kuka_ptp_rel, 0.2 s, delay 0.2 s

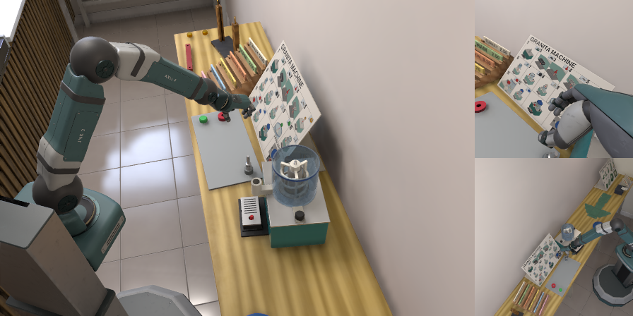R joints 30 29 109 3 25, 587 -276 1022, 21 18 -96, 64 -77 0, 43, tips 15 18 124, 24 76 126, 7 76 125. Torso joints 692. Base. Camera -386 -654 1954, 63 25 -74, 31 -95 -6

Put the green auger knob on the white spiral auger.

PTP_REL {A1 -4.68, A2 5.14, A3 -4.50, A4 0.11, A5 -2.58}
GRIP(43.8)
